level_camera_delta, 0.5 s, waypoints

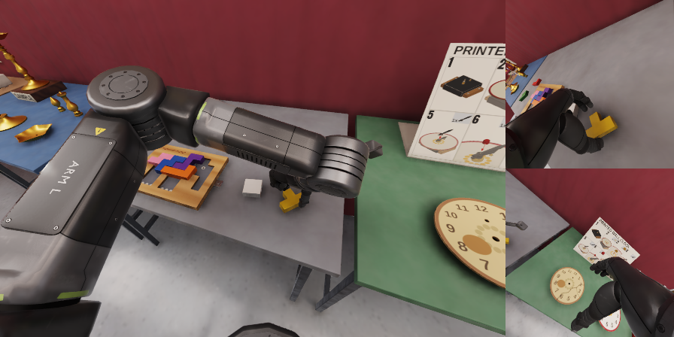R 401 105 48, 0 100 0, 29 0 96, 96, tips 15 -12 123, 21 106 124, 4 106 125, -13 107 122, -28 104 102. L 72 396 282, 0 100 0, 43 0 -90, 63, tips 15 -8 125, 24 -86 125, 6 -86 125, -10 -40 66, -21 -39 60. Base. Head 17 33. Camera 1198, -6 73 68, 100 8 0

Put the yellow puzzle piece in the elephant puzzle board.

R501500500500500500500 L499519500500500500483t500494500i500511500m500510500r500500500l500500500 B500501500
